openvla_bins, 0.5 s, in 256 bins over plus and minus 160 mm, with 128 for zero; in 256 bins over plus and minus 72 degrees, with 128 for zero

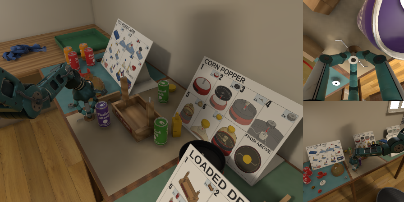R -284 52 1000, 1 80 60, -62 48 -62, 17, tips 0 -16 152, 14 8 153, -15 9 152. Base. Camera 1455, -1 -80 -60

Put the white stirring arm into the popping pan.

117 108 78 127 136 133 4 128 128 128 128 128 128 128 128 128 128 128 128
